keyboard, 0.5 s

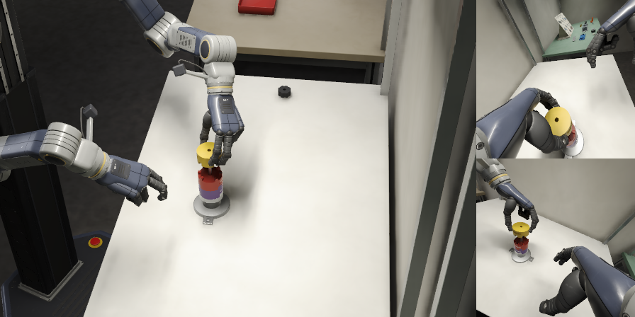R -230 1157 1191, 4 95 32, 99 0 -13, 84, tips 15 -2 124, 24 96 125, 7 96 126, -10 40 66, -21 40 59. L -82 1182 1339, -28 95 -15, -44 1 90, 50, tips 15 -10 124, 24 -75 126, 6 -76 125, -10 -43 56, -22 -42 51. Base. Camera 1357, -1 67 74, 100 1 0

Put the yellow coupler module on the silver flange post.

L> f11 x15
